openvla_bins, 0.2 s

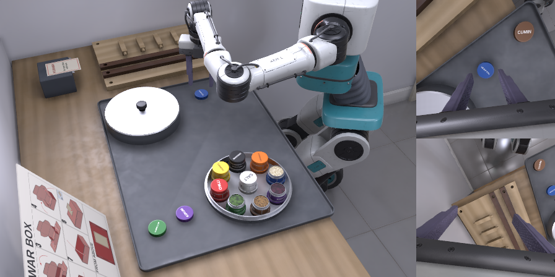R -22 -545 1616, 1 72 69, -25 67 -69, 128. L -24 -192 1520, 1 72 69, 99 9 -10, 58. Base. Camera 983, -1 -72 -69

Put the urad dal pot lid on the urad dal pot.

128 128 128 128 128 128 255 129 139 140 128 128 128 115 128 128 128
